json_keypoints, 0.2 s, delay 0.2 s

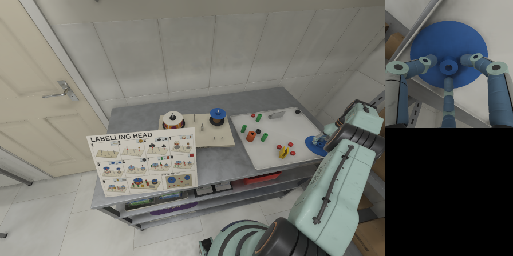R 360 -613 871, 0 0 -100, 97 25 -1, 43, tips 0 -30 146, 25 15 147, -26 15 146. Base. Head -12 50. Camera 45 193 1564, 63 -14 -76, -21 -98 0
{"arm": {"points": [360.3, -612.1, 990.6, 329.3, -620.4, 870.8, 390.4, -605.0, 870.4], "thumb": [0.0, -29.6, 146.4], "index": [25.4, 14.7, 146.8], "middle": [-25.6, 14.6, 146.2]}, "base": [0.0, 0.0, 0.000], "head": [-0.212, 0.865]}

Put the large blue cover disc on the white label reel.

{"arm": {"points": [360.2, -612.1, 981.1, 329.0, -620.6, 861.2, 390.8, -605.0, 860.9], "thumb": [0.0, -29.8, 146.4], "index": [25.3, 14.5, 146.8], "middle": [-25.8, 14.6, 146.1]}, "base": [0.0, 0.2, 0.000]}
